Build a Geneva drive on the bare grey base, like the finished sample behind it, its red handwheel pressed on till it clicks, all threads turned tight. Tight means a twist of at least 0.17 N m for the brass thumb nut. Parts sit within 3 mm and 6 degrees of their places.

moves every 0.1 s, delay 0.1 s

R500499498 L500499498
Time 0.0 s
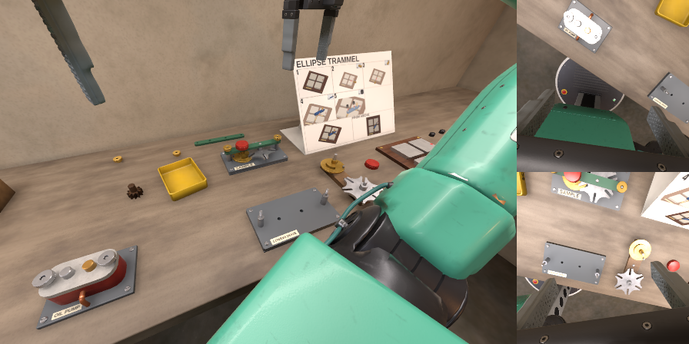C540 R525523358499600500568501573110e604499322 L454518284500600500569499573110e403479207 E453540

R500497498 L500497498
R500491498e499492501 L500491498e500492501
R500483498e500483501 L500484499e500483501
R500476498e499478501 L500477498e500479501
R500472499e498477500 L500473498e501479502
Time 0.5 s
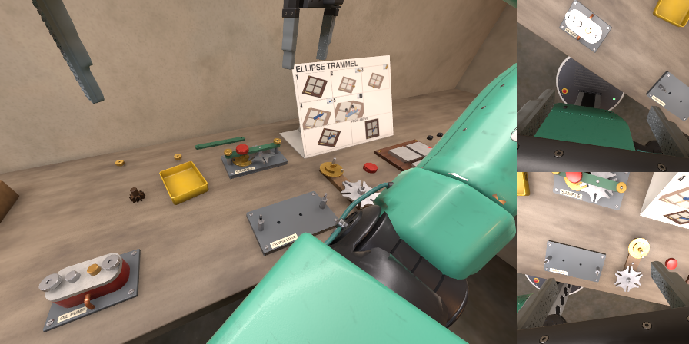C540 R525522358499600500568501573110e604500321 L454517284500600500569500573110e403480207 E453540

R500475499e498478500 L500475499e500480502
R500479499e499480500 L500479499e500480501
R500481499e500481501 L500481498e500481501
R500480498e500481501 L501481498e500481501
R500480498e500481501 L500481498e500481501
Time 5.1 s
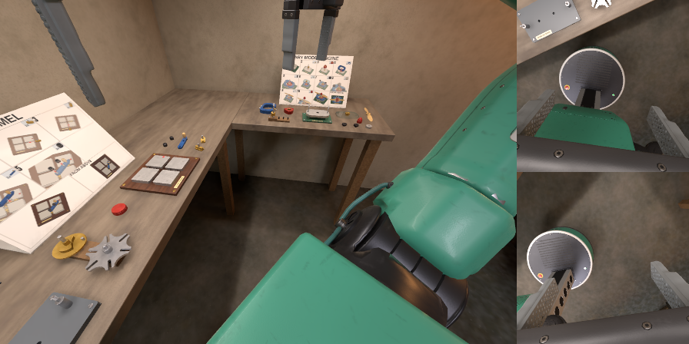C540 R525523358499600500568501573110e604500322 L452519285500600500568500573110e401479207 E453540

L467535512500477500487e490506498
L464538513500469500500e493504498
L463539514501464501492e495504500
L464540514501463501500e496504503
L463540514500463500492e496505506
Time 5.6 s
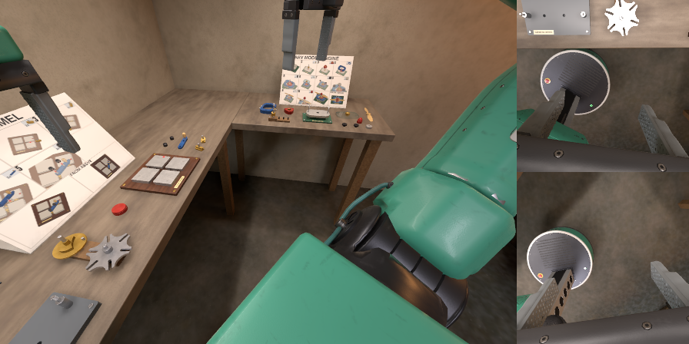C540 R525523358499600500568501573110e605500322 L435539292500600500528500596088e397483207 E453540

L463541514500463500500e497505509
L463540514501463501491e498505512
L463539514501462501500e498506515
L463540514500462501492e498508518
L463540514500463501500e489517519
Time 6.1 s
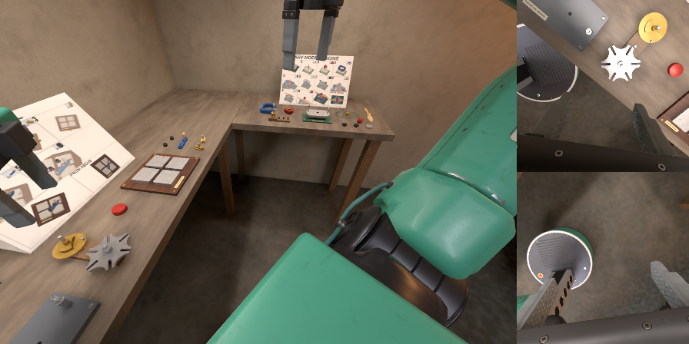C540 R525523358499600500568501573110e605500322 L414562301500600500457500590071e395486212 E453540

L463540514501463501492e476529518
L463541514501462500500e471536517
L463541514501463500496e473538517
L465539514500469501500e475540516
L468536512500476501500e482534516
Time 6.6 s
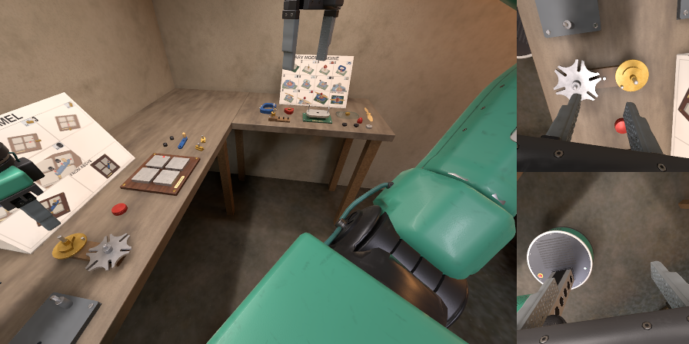C540 R525523358499600500568501573110e605500321 L394585310501600500408501540051e384501222 E453540

L476529509501486501500e490524513
L486520505501495501500e492519508
L494510501e494513504
hold
L500499499500500500500
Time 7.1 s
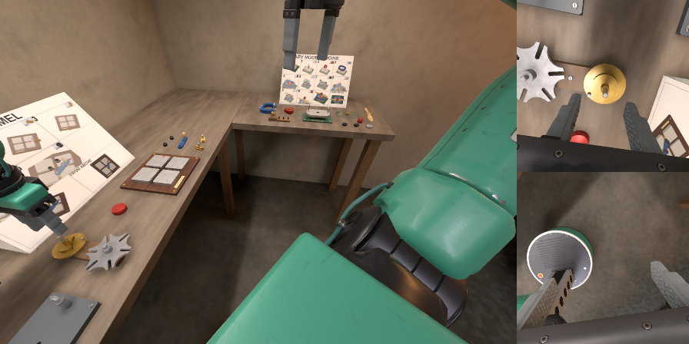C540 R526523358499600500568501573110e605500321 L382599315500600500401500517051e377513226 E453540

L501499499
E502500
E515500
E541501
E573501
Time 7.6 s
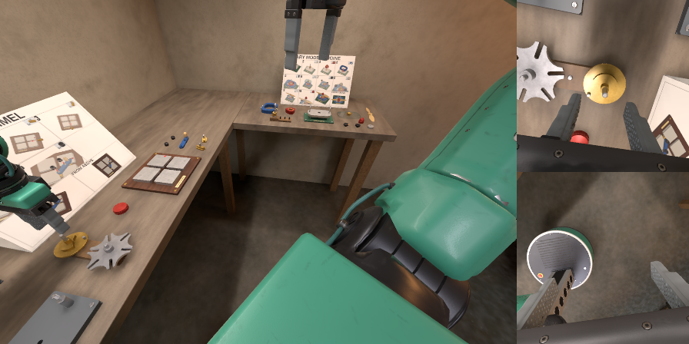C540 R528523358499600500570501572110e606500320 L384599317500600500402500518051e377514229 E454540

E604502
E628502
E643503
E647503
E640503
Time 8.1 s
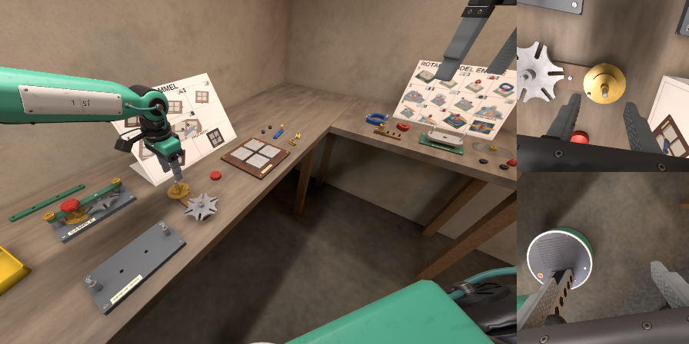C541 R592522324499600500597501524110e639499250 L449598365500600500426500568051e396513294 E486541

E622502
E594501
E560501
hold
hold
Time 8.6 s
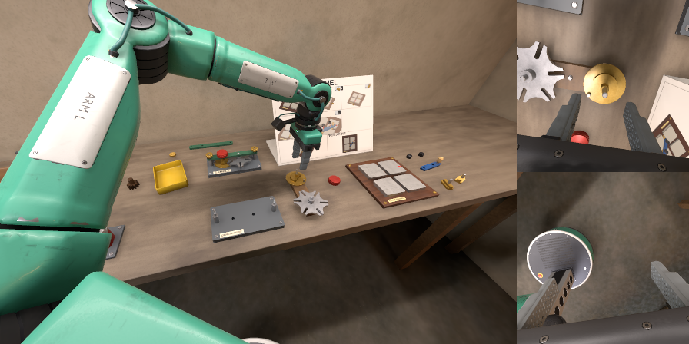C541 R631522253500600501593501463110e626499165 L539598370500600500480500598051e455513343 E522541

hold
hold
hold
hold
L499505500500500499488
L499512501500500499478
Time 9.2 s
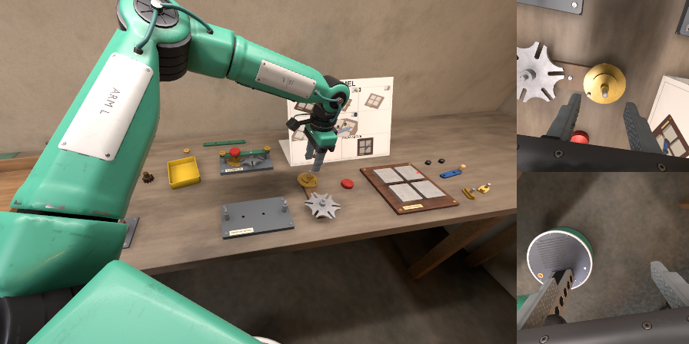C541 R632522247500600501591501459110e623499160 L545598368500600500484500599051e459513345 E524541

L498518502500500499500
L498521501500500499497e501515508
L499519500e501515507
L499514500
L499506499
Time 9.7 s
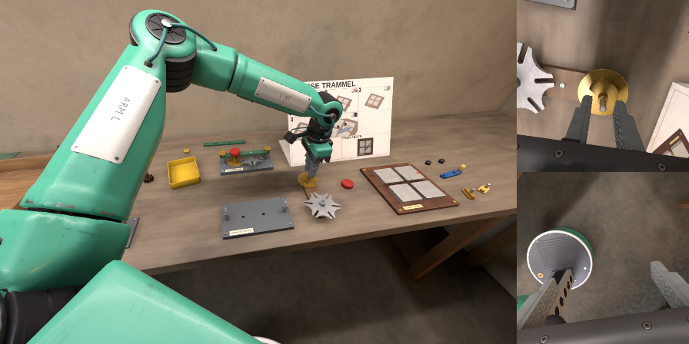C541 R632522247500600501591501459110e623499160 L545609369501600500484500599026e460519348 E524541

L499501499
hold
L499499500501500500474
hold
hold
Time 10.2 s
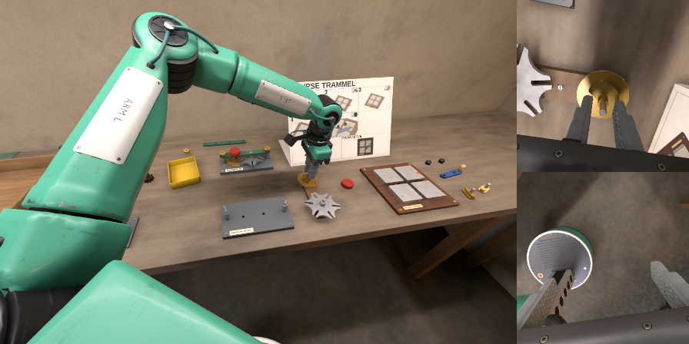C541 R632522247500600501591501459110e623499160 L545610369501600501484500599013e460520348 E524541

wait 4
L498499499
L497498499
hold
hold
hold
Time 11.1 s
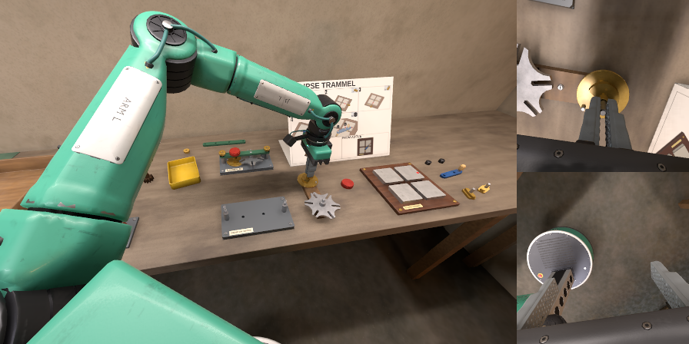C541 R632522247500600501591501459110e623499160 L544610369501600501484500599007e459519348 E524541

L498486499
L497472499
L494459496
L488452491500503500500
L477459484499517500500
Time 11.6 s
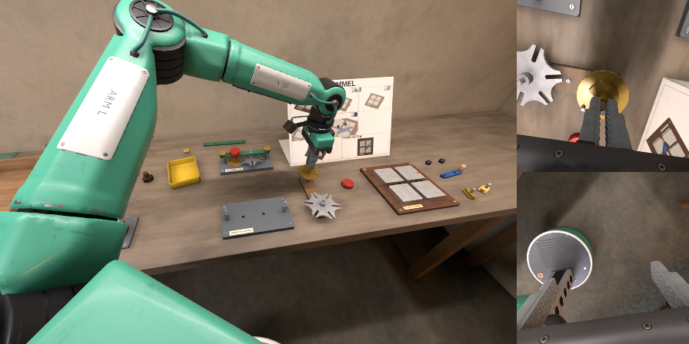C541 R632522247500600501591501459110e623499160 L543597368501600501485499599007e457515346 E524541

L468472479499532500500e464490496
L466484478499539500500e463497499
L467492478499542500500e465504501
L468497478500543500500e466507501
L468499478500543500500e467509500
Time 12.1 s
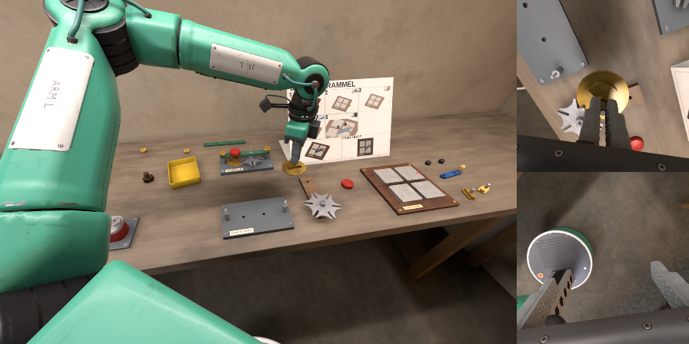C541 R632522247500600501591501459110e623499160 L526586357501600500547500588007e438510344 E524541

L467498477499543500500e467511500
L468498478499542500500e468512499
L468499478500542500500e469513498
L468500478500543500500e469513496
L468499478500543501500e469512495
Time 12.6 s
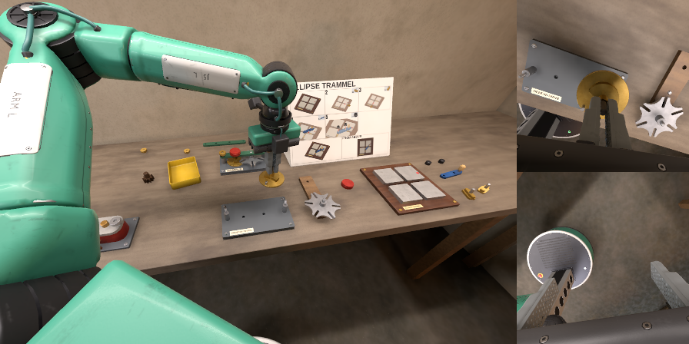C541 R632522247500600501591501459110e623499160 L509586345501600500597499525007e418516343 E524541

L468500478500542501500e470513494
L468505478499540500500e470516494
L470511479499537500500e472517494
L480517486500524500500
L490519493500510500500
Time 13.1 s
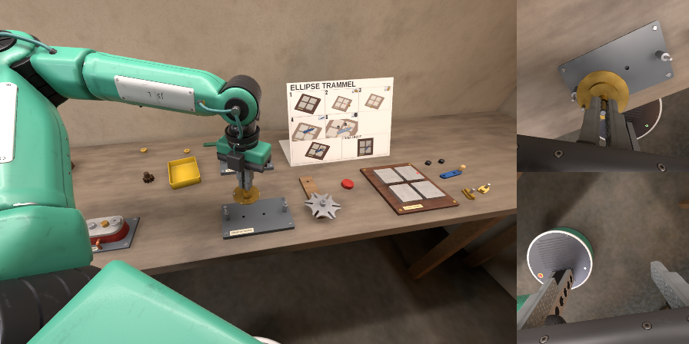C541 R632522247500600501591501459110e623499160 L493590334500600500588500453007e401524340 E524541

L497512497500503500500
hold
hold
hold
hold
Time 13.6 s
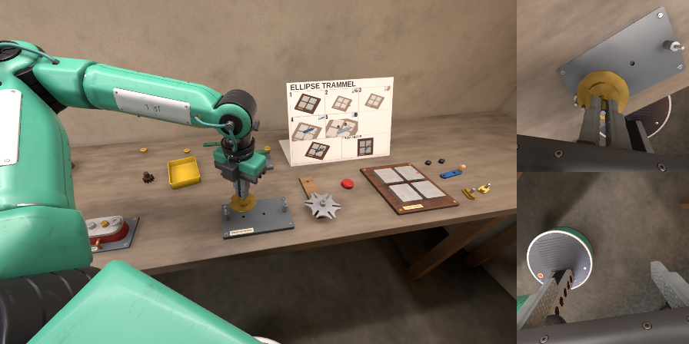C541 R632522247500600501591501459110e623499160 L491595333500600500586500449007e399527340 E524541

hold
hold
L500499499
hold
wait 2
L497507499500499500500
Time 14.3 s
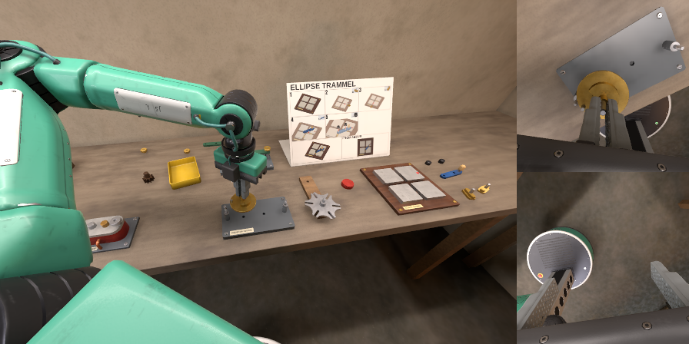C541 R632522247500600501591501459110e623499160 L492595333500600500586500449007e399527340 E524541

L496517498501498499500
L497523499
L498525499e503509505
L499520499e503506504
L499512499e502503502
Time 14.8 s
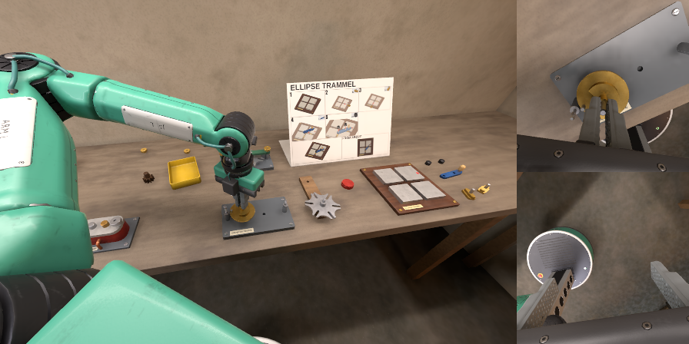C541 R632522247500600501591501459110e623499160 L491606333501600501587500450007e399532342 E524541

L499508499e501504502
L499508499e501503502
L498508499e501504502
hold
hold
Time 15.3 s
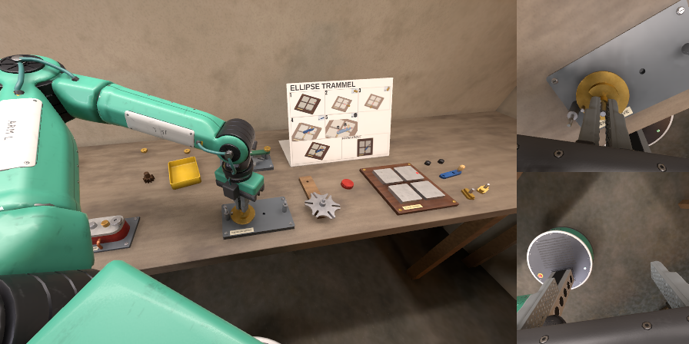C541 R632523247500600501591501459110e623499161 L491609334501600502587500450007e400533343 E524541

hold
L498502499500500500500
L498498499
L499495499
L499492499
L499492499
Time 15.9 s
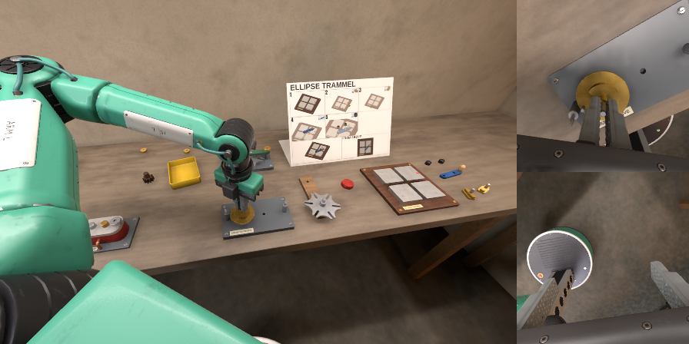C541 R632522247500600501591501459110e623499160 L490608333501600502587500450007e399533342 E524541

hold
hold
hold
L500500499
L501502499
L501504500501500499500
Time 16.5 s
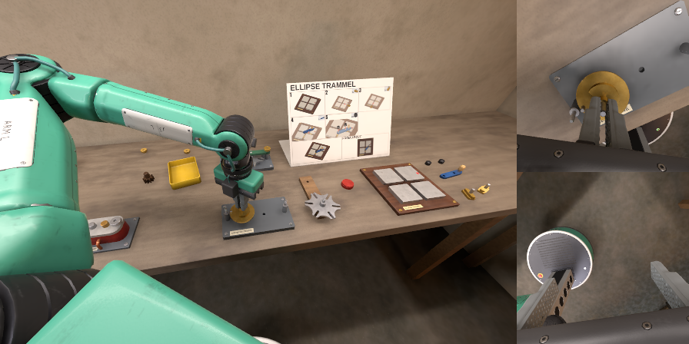C541 R632522247500600501591501459110e623499160 L490607333501600502587500450007e399532342 E524541

L500505500
L499504499
L499504499
L499504499
L498504499
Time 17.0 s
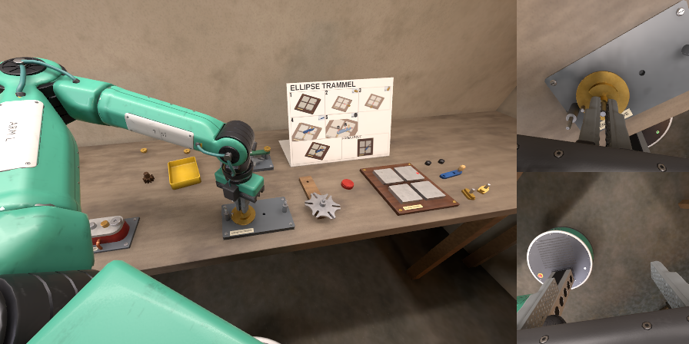C541 R632522247500600501591501459110e623499160 L491610333502600502587499450007e400534343 E524541

hold
hold
L499500499500500500515
hold
hold
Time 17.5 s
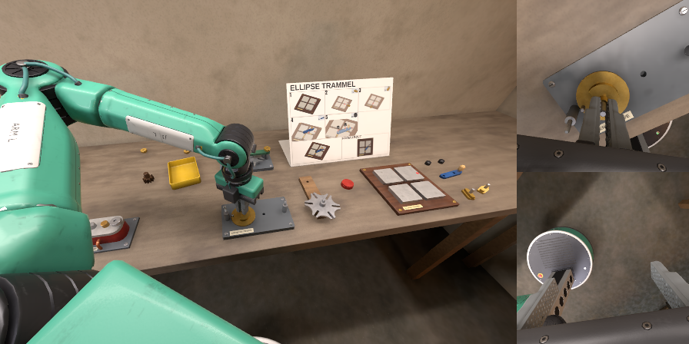C541 R632522247500600501591501459110e623499160 L491611333503600503587499450011e399535343 E524541

hold
hold
hold
L499488499
L503476500500500500503e502486496
L516470502500499501500
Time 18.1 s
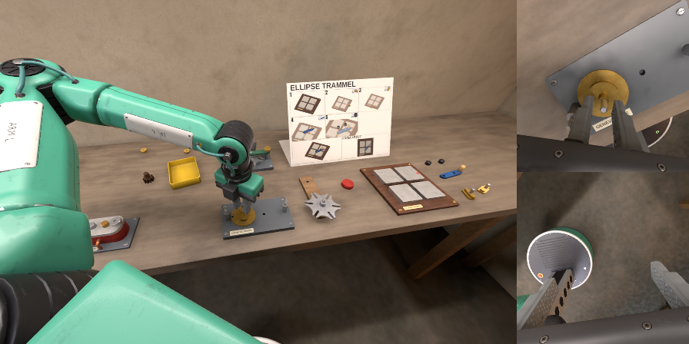C541 R632522247500600501591501459110e623499160 L491608333503600502587499450022e399534342 E524541

L531470504500498501505
L544480506499497501500
L552491507499495500505e555486515
L554498507500495500500e558490513
L554499506500496500506e559494510
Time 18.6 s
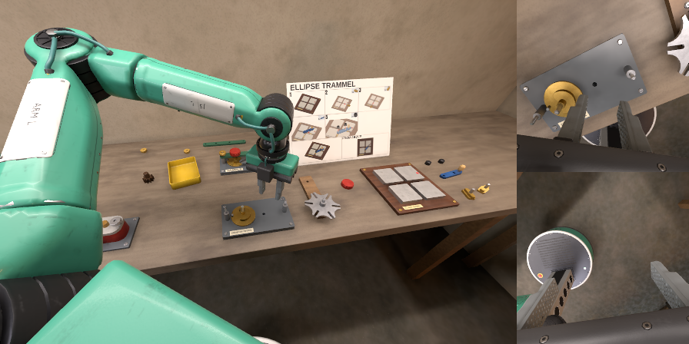C541 R632522247500600501591501459110e623499160 L513597336501600501590500456035e418524347 E524541

L554500506499495500500e556498508
L554500507499495500504e555501505
L551502507500496500500e552503502
L546504506500497499500e546505500
L531510504500498499500e532509501
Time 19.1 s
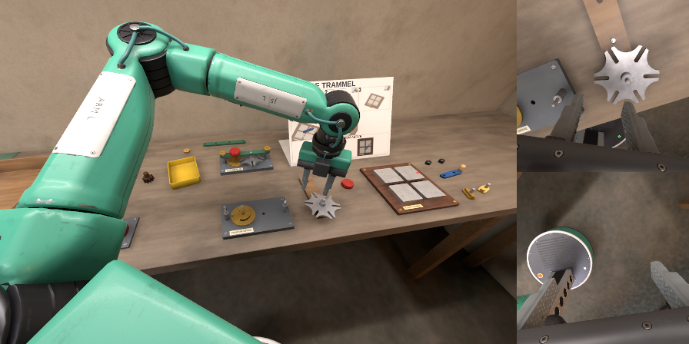C541 R632522247500600501591501459110e623499160 L542597340499600500593501463045e449522350 E524541

L514515502
L504511501
hold
hold
hold
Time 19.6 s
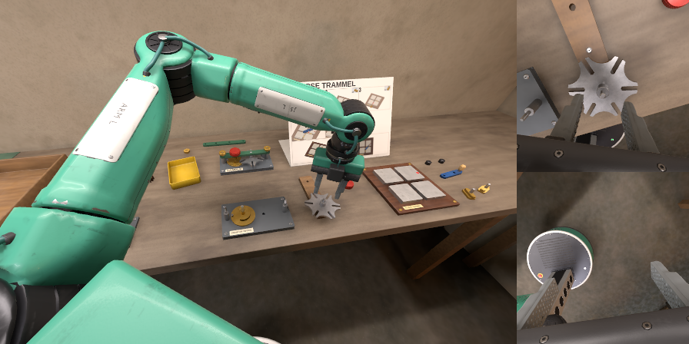C541 R632522247500600501591501459110e623499160 L549602340500600500593500464045e459526351 E524541

hold
hold
L498499500
L497499500
hold
hold
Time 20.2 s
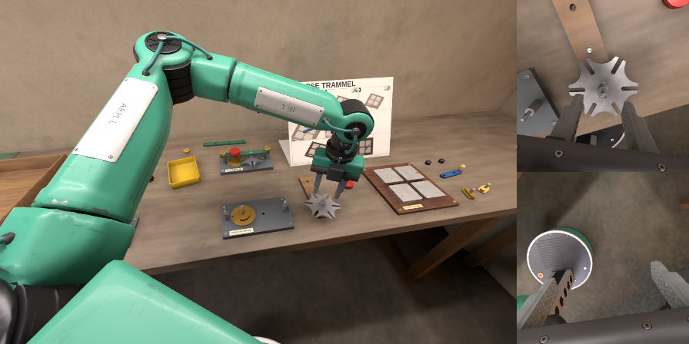C541 R632522247500600501591501459110e623499160 L549602341500600500593500464045e458526351 E524541

hold
L499505499500499500497
L499512499
L499518499
L499521500500501499491
